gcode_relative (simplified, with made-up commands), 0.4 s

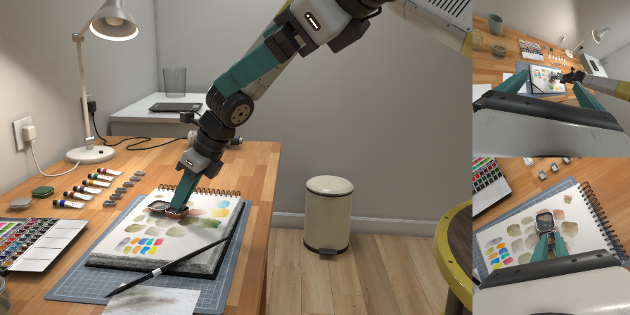R 747 -330 57, 46 -14 -88, -29 -96 0, 18. L 551 15 400, 67 -55 -50, -39 -83 40, 110. Camera 498 542 445, 13 -94 -30, -99 -14 0

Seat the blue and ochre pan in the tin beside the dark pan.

T1 G91 G1 X0.2 Y-0.7 Z-1.8 A0.0 B0.0 C0.0 S32.7
